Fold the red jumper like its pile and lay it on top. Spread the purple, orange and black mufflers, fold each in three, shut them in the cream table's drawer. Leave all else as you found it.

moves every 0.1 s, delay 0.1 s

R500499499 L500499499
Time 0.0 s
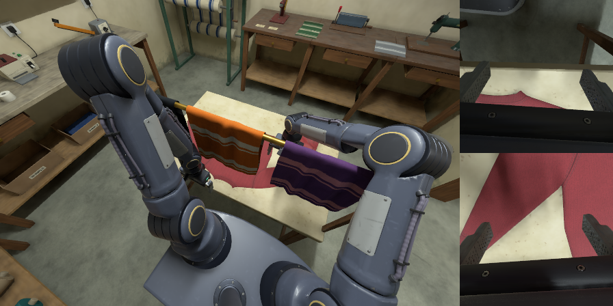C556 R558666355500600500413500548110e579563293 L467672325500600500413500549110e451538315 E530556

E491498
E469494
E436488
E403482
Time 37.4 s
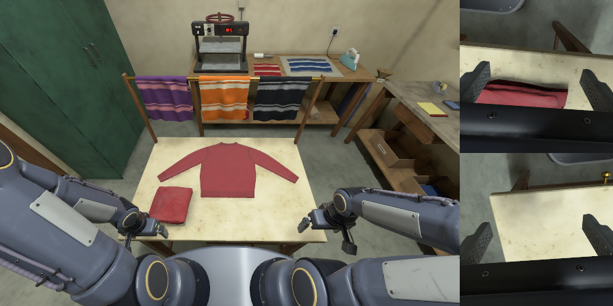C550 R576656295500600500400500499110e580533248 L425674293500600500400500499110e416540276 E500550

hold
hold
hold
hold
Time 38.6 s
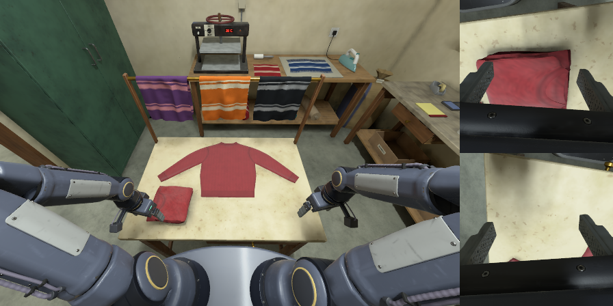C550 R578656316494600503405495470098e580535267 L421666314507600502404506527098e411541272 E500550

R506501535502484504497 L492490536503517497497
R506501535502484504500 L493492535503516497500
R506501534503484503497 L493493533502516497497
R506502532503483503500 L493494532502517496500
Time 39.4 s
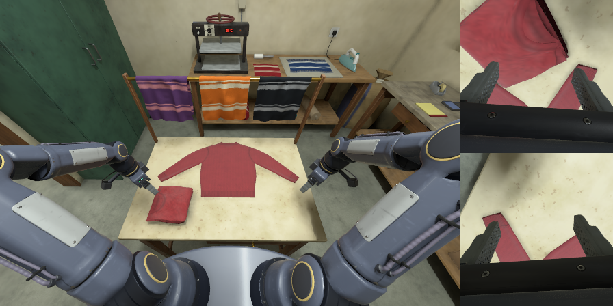C550 R582658344482598503430490429085e586544288 L414661342518598503429511569086e401551282 E500550

R506503527502484504497 L495498527502516497496
R506504526503484504500 L494499526503516497500
R507504525503484503497 L494499526503516496497
R506503524503484503500 L495499524503516496500
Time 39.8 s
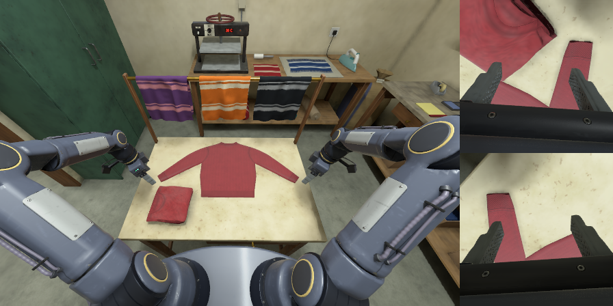C550 R584660354477597501448489416079e589550294 L412661353523597502445511583079e398557287 E500550

R506504524504484504500 L496500524503516496500
R506507523504485505500 L496503523504516496500
R507510522505486506495 L497507521505515495495
R506513521506486506500 L497512520506514494500
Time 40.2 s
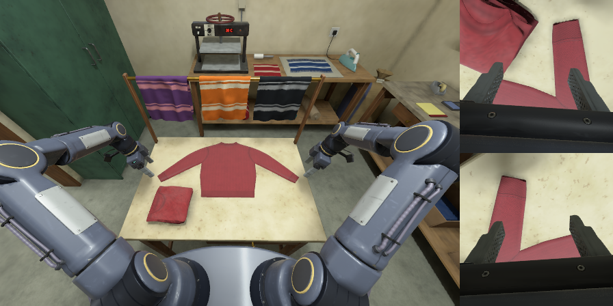C550 R587663366469595500472491404074e595561303 L410662364531595500470509595074e393568295 E500550

R506515519506486506497 L497516519506514493497
R506517518506485506500 L497518519506514494500
R507518517505486506500 L497520517506514494500
R506515513504489505500 L498516513505512495500
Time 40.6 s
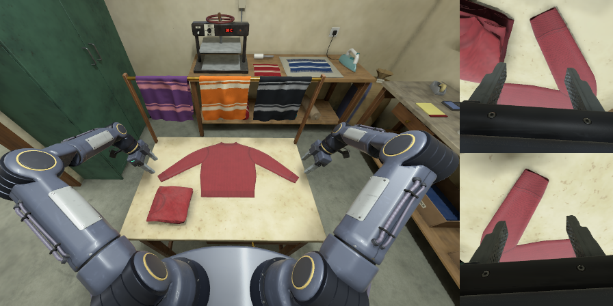C550 R590670374461592500494497400071e600574309 L409670372540592501492503600071e390582301 E500550

R503510508504492503500 L499511508503508497500
R502504503 L500504504
hold
R500499499 L500500499500500500500
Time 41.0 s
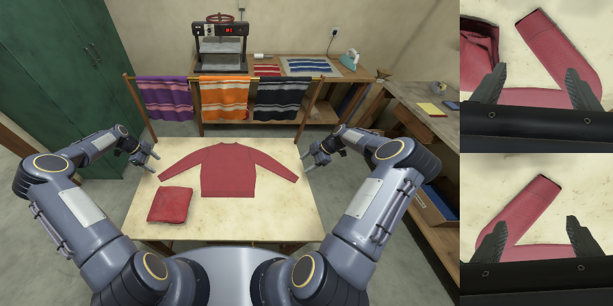C550 R591673377458591500501500400071e602579311 L408673375542591500499500600071e389587303 E500550

hold
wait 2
L500498499
L500498498
hold
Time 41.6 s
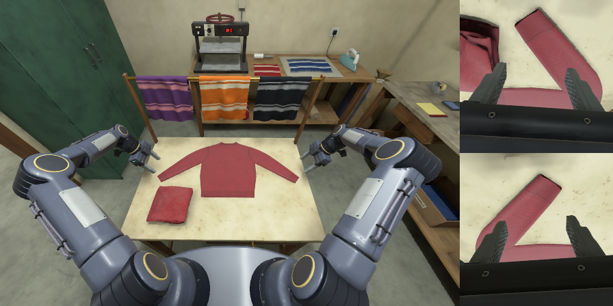C550 R591673377458591500501500400071e602578311 L408673375542591500499500600071e389587303 E500550

hold
L500499499
hold
L500500499501498499500
L500502498501495499500
L500505497501491498500
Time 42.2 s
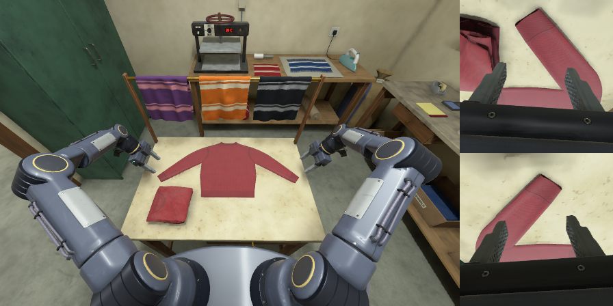C550 R591673377458591500501500400071e602578311 L408673375543590502497500600071e388586302 E500550

L501508497501487497500e491504491
L501509497501485496497
L500509497502485496500
L500509498502485496500
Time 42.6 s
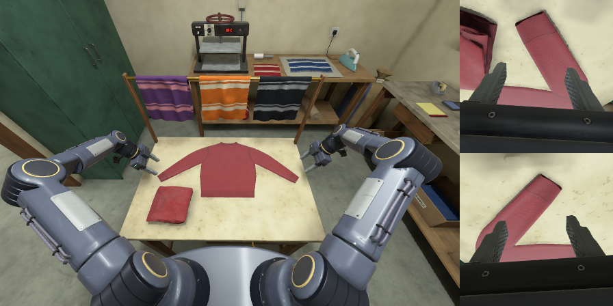C550 R591673377458591500501500400071e602578311 L408677374546588511478499598071e385587298 E500550

L500509497501485496500
L500509497501485496500
L500509497502484497500
L500508497502484497500
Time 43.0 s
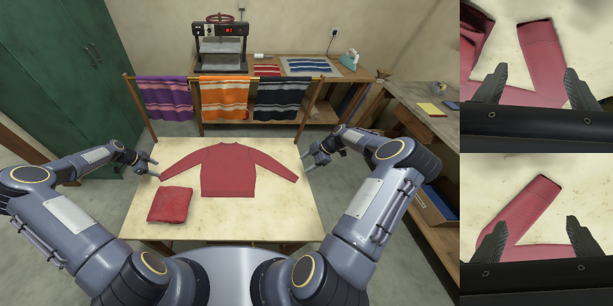C550 R591673377458591500501500400071e602578311 L408681373547585523457499590068e382587293 E500550

L499508497502485496500
L499507498501487496500
L500506498501490497500
L500510499501494499500
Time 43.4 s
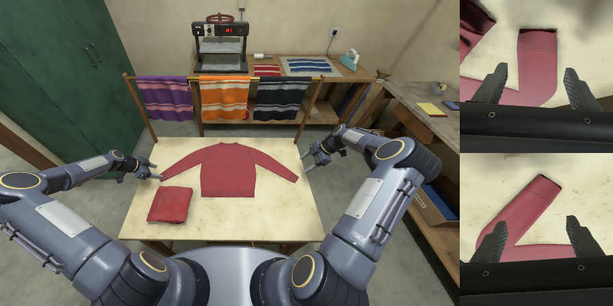C550 R591673377458591500501500400071e602578311 L408684373545582535439500579068e380588290 E500550

L500519499
L500523499
L501520499500500500500
L500513499
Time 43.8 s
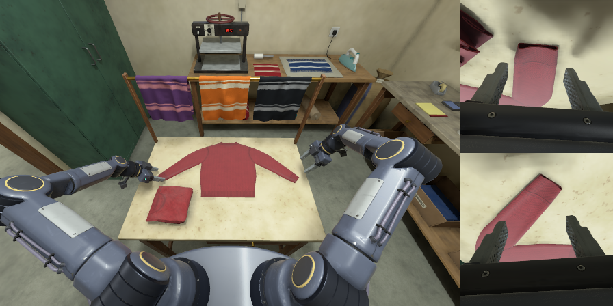C550 R591673377458591500501500400071e602578311 L408692372544582537436500577068e379594291 E500550

L500510499
L500506499
L500502499
hold
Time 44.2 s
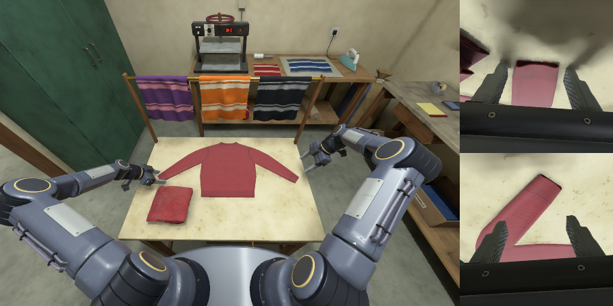C550 R591673377458591500501500400071e602578311 L408696373544582537436500577068e378596292 E500550

hold
L500500499500500500492
hold
hold
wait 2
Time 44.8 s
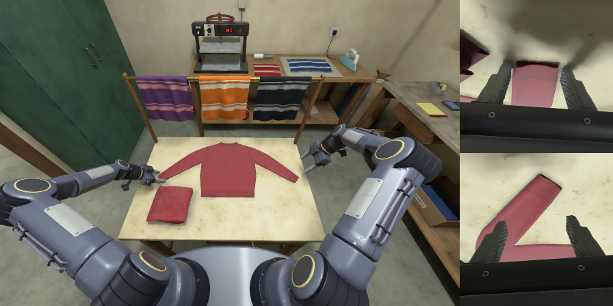C550 R591673377458591500501500400071e602578311 L408696373544582537436500577060e378596292 E500550

hold
L500500499500500500492
hold
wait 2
L501500499500500500490
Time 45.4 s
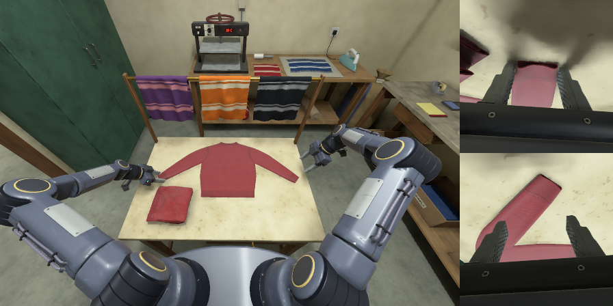C550 R591673377458591500501500400071e602578311 L408696373544582537436500577052e378596292 E500550

L501500499500500500490
hold
hold
L500500499500500500493
hold
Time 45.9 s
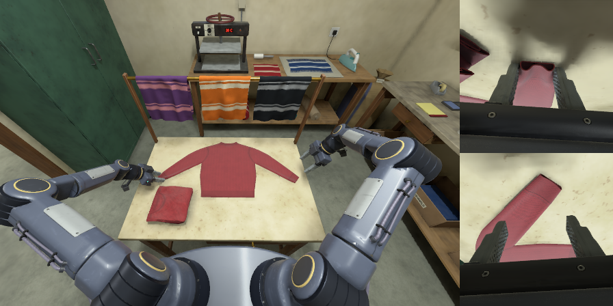C550 R591673377458591500501500400071e602578311 L408696372544582537436500577036e378596292 E500550

hold
hold
L501500499500500500490
L501500499500500500490
hold
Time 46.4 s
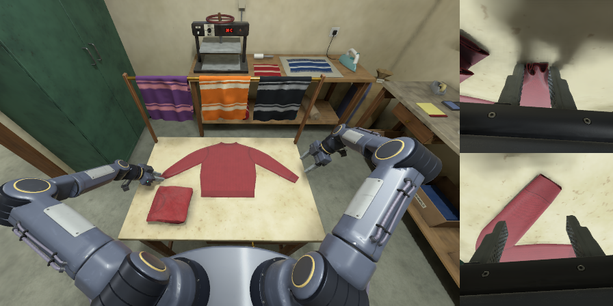C550 R591673377458591500501500400071e602578311 L408696372544582537436500577025e378596292 E500550

L500500499500500500503
L500500499500500500494
hold
L501500500500500500494
L501500500
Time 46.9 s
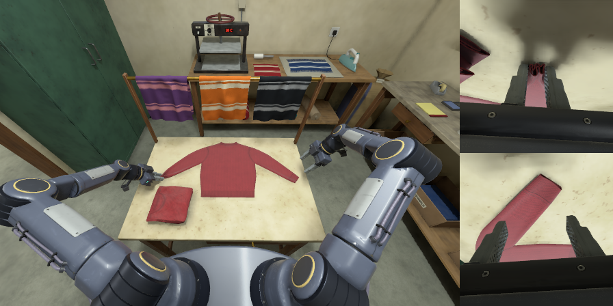C550 R591673377458591500501500400071e602578311 L408696372544582537436500577019e378596292 E500550

hold
L501500500500500500490
L501500500500500500490
L501500499500500500495
L501500499500500500495
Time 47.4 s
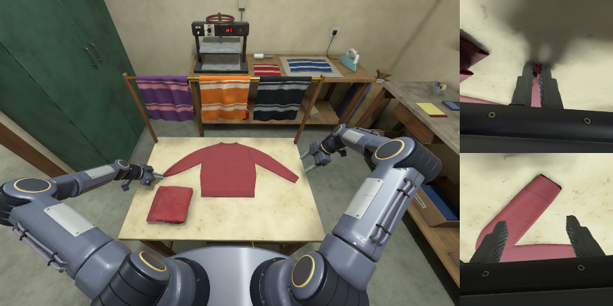C550 R591673377458591500501500400071e602578311 L408696373544582537436500577006e378596292 E500550

hold
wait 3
L501492499500503504500
L502484499500506509500
L503478500500508512500
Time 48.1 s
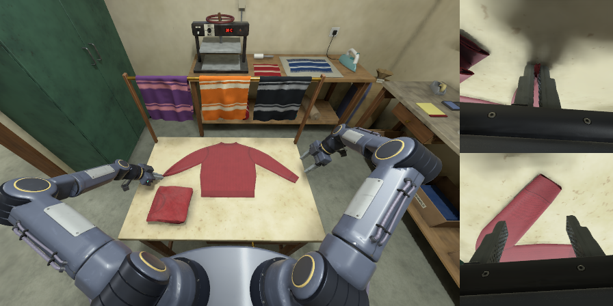C550 R591673377458591500501500400071e602578311 L408694372542584536438497578005e381591293 E500550

L504478499500508512500
L506477500500507511500
L508477500500507511500
L511476499500507511500
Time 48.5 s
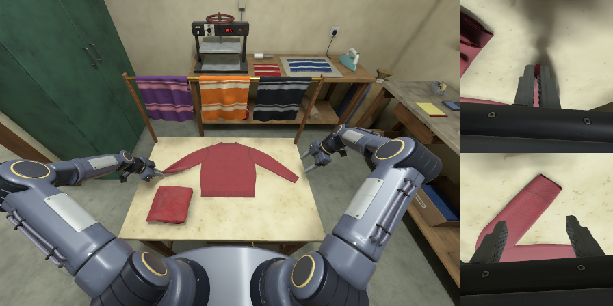C550 R591673377458591500501500400071e602578311 L410686372532589532447489584005e386581296 E500550

L513475499500508512500
L516475500500508512500
L519474500501507512500
L522475499500507511500
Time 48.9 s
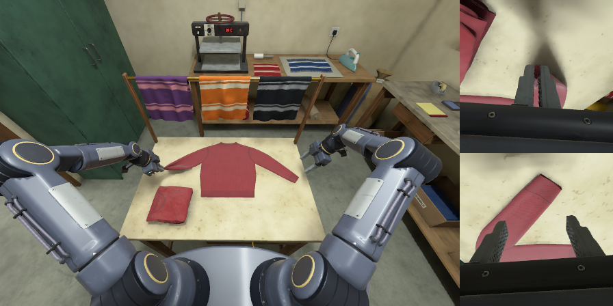C550 R591673377458591500501500400071e602578311 L416675373518594529461480590005e400565299 E500550

L526476500500508511500
L529478500500508511500
L530479500500507511500
L533481499500507512500
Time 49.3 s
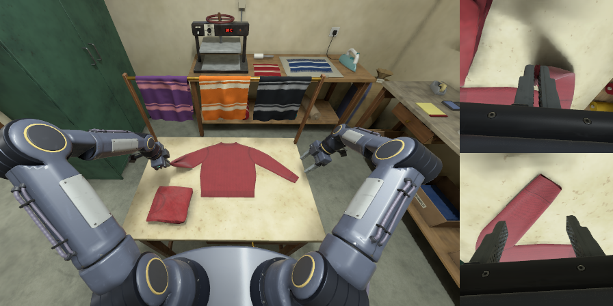C550 R591673377458591500501500400071e602578311 L428665373506596528474474593005e413555301 E500550

L535483500500507512500
L537486500500507511500
L539488500500507511500
L541491500501508511500
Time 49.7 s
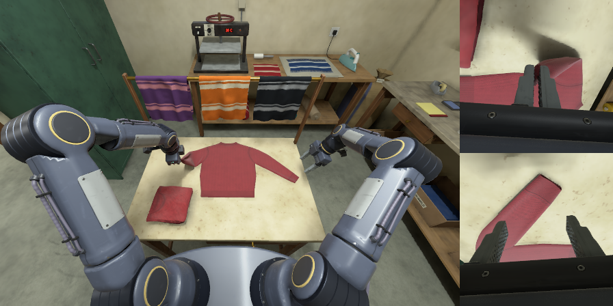C550 R591673377458591500501500400071e602578311 L443659374492596528489472595005e429549303 E500550

L541494500501508511500
L542497500500507512500
L541500500500507512500
L540503500500508511500
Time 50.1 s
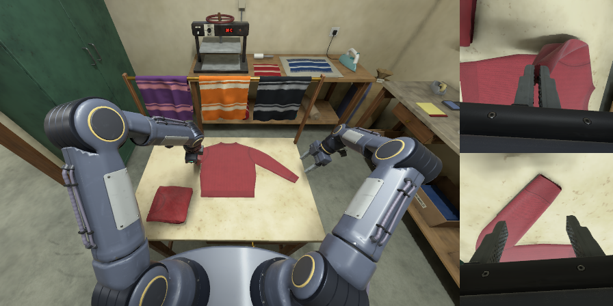C550 R591673377458591500501500400071e602578311 L461657374479593529504471596005e445550308 E500550

L539506500501508511500
L538509500501507511500
L537511500501507511500
L534514500500508511500
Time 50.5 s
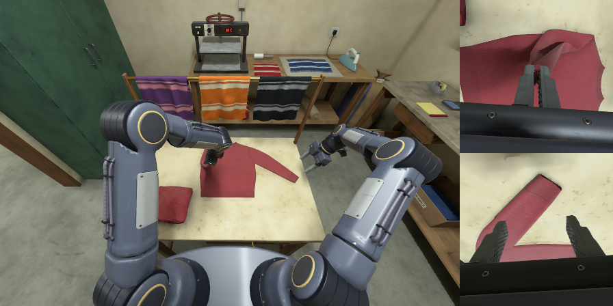C550 R591673377458591500501500400071e601578311 L478660375467589533519472594005e462555312 E500550

L531516500500508511500
L527518500501507511500
L525519500501507511500
L523521499500508511500
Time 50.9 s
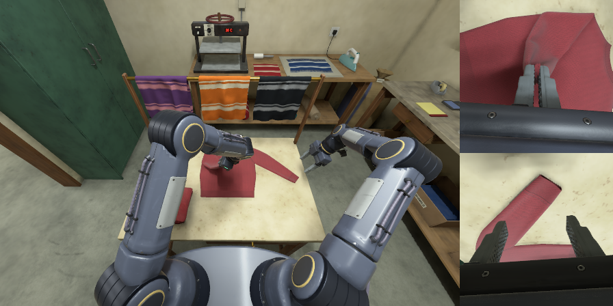C550 R591673377458591500501500400071e601578311 L491668375456582537533477591005e479565315 E500550

L520521499500508511500
L517522499501508511500
L514522499501507511500
L511522499500507511500
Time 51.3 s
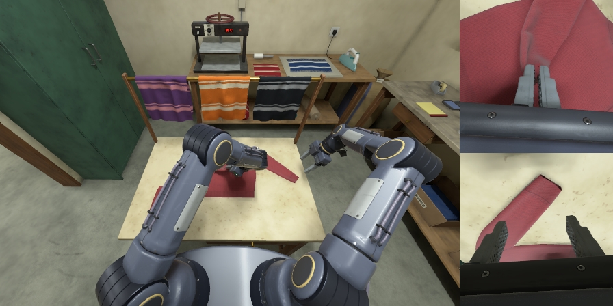C550 R590673377458591500501500400071e601578311 L499677375448574542547484587005e492577316 E500550

L509521500500508511500
L506520500501508511500
L504520499501507511500
L502519499500507511500
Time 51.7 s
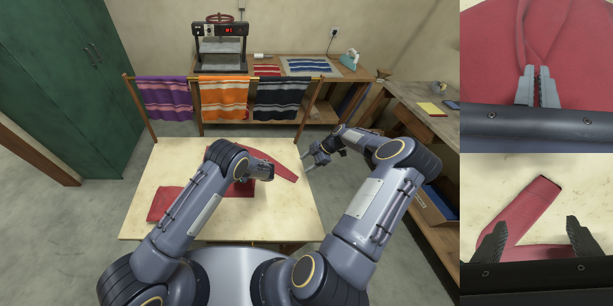C550 R590673377458591500501500400071e601578311 L503686375441564548558492581005e501589315 E500550

L501516499500507510500
L500509499500505506500
hold
hold
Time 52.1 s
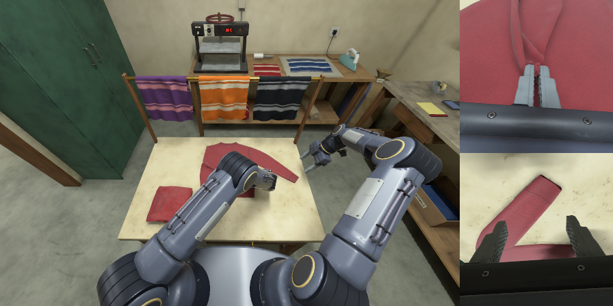C550 R590673377458591500501500400071e601578311 L503692376437557553565500576005e505595313 E500550

hold
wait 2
L498500499
hold
hold
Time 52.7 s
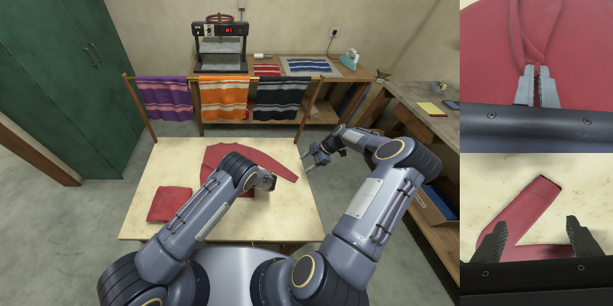C550 R590673377458591500501500400071e601578311 L503692376438558553565500576005e504595314 E500550

hold
L499500499500500500510
L499501499500500500530
L500501498
L502500497500500500540
L504499496500500500534
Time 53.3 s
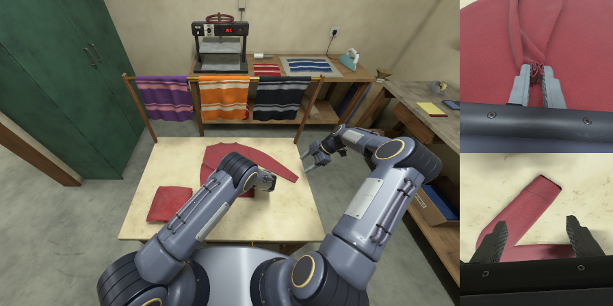C550 R590673377458591500501500400071e601578311 L503693375438558553565500576028e505596313 E500550

L505498494500500500527
L507496492
L509494491
L509491490
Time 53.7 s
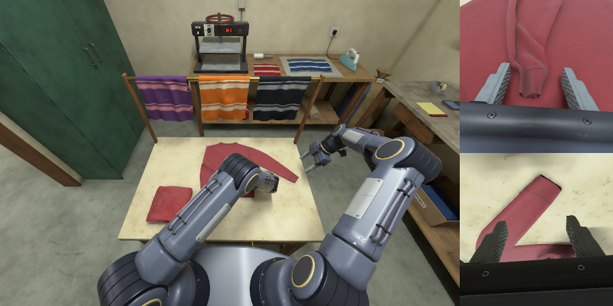C550 R590673377458591500501500400071e601578311 L506692373437558553565500576062e506595312 E500550

L509487490
L508480491
L507477493
L503484496
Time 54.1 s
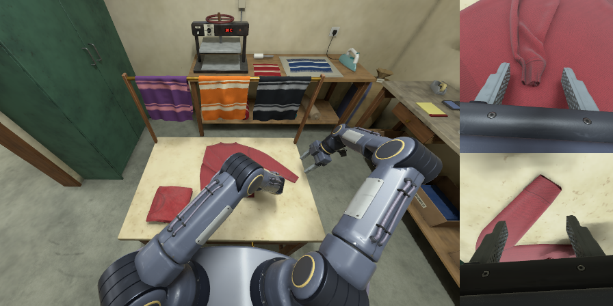C550 R590673377458591500501500400071e601578311 L511686369438558553565500576062e507590309 E500550

L500493498
hold
hold
R499500499500501501500 L497496499501497497500e495497504
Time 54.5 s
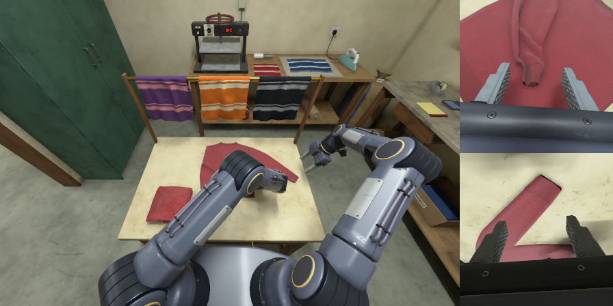C550 R590673377458591500501500400071e601578311 L511683369438558553565500576062e507588309 E500550

R498500498500502501500 L495492498501494494497e490491506
R497501498500504501500 L492487497501492491500
R497502498501505501500 L490484496501490488500
R498502498501506501500 L489484496501489487500
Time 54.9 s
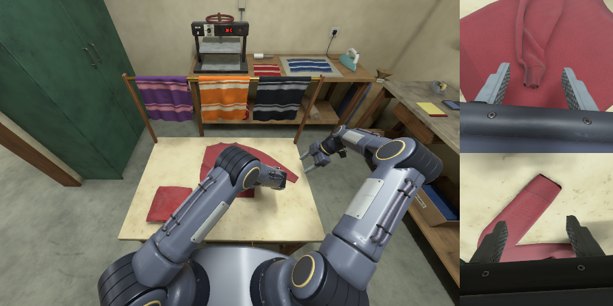C550 R590674377457590502496500400071e602578310 L509679368439563548557493582059e501581311 E500550

R498502498501506501500 L488484496501489487500
R498503498500506501500 L488485496501489487500
R497503497500505501500 L487485496501489487500
R497502497501505501500 L486487495501489487497
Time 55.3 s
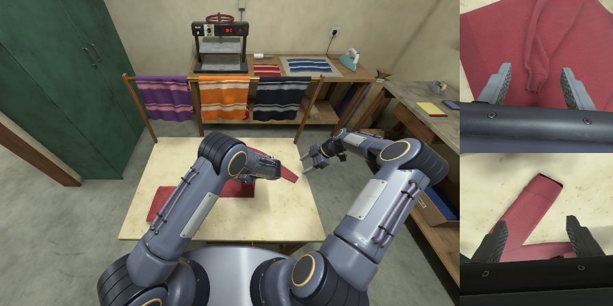C550 R589676376456589506488501401071e603578309 L505673367445574540540482590059e492571312 E500550

R498502498501506501500 L486488495501489487500
R498502498501506502500 L485489495501489487500
R498502498501505502500 L485490495501489487496
R498502498501505501500 L484492495501489487500
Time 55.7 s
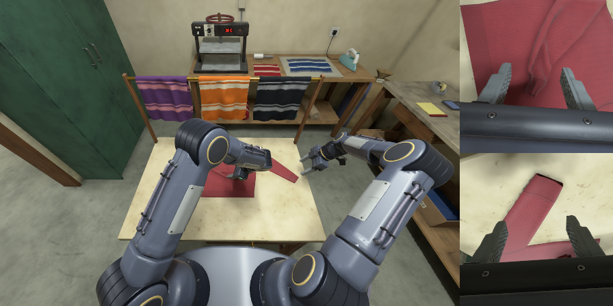C550 R589677376454588511480501402071e604577307 L499668365455583533521474594055e481562312 E500550

R497502498500506501500 L484494495501489488500
R497503498500506501500 L483495495501489488500
R498503497501505501500 L482497495500488488500
R498502497501505501500 L481499494500487490500
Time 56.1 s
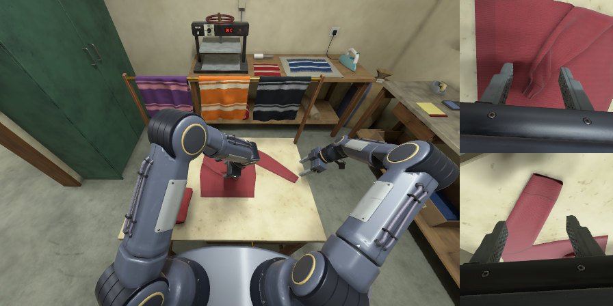C550 R588679375454587515472501404071e605577306 L492666363465590528500470595055e470556311 E500550

R498502498501506501497 L480499494499485492500
R498503498500506501500 L478499493499484493500
R498502498500506502500 L476500492499484493497
R497502498501505502500 L475499492499485493500
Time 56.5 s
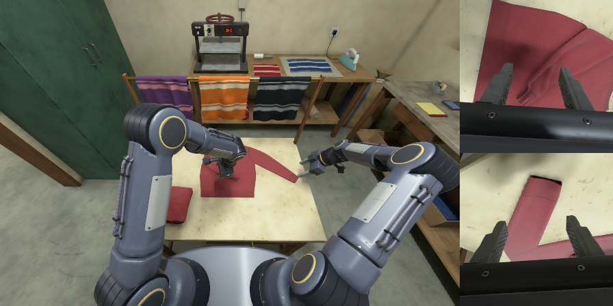C550 R588680375454586519464501407071e606576305 L484666361471594520475472593055e462553310 E500550

R497502498501505501500 L474499492498485493500
R498502498501506501500 L473499492498484493500
R498502498501506501500 L471500491499484494500
R498502498501506501500 L471500491499485494500
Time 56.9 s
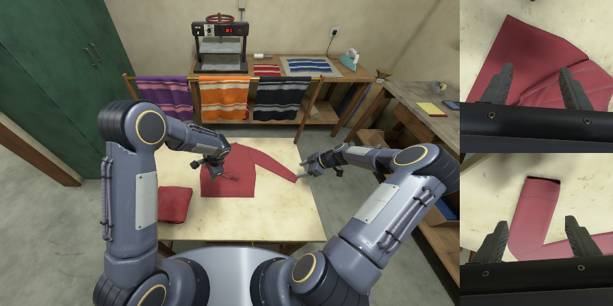C550 R587681374454585524456502410068e608576303 L473665358477597512452478585055e452550309 E500550

R498502498500505501500 L471499491498485493496
R498502498500505501500 L470499491498484493500
R498503498501506501500 L471500492499484493500
R498503497501506501500 L470500492499485493500
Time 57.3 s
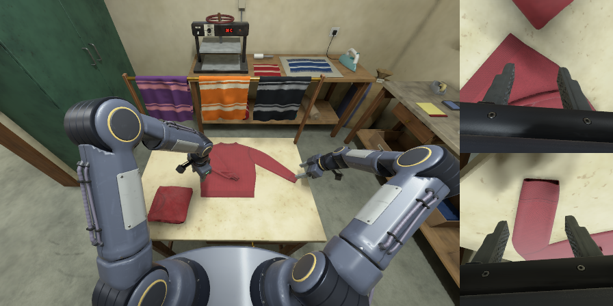C550 R586683374454584528449501414068e609576302 L461665354485599506432485572051e442549306 E500550

R499502497501506502500 L470499492499485493500
R498502498501505502500 L470499492499484493500
R498503498500505501500 L471500492499484493500
R498503498500506501500 L471500493498485493500
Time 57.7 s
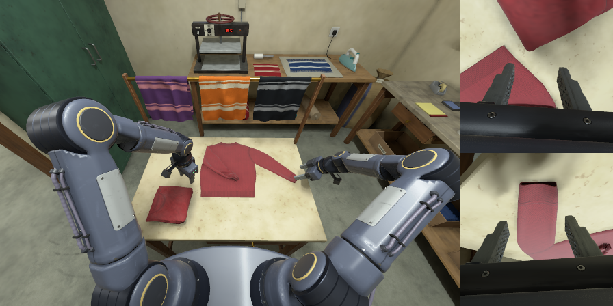C550 R586684373455583533442501419068e610577301 L449665351494600502416494554051e431548302 E500550

R498502498501505501500 L471500493498485494500
R499501498501504501500 L471501494499484494500
R498503498500503501500 L472503494499484494500
R499512499 L471504494499484494500
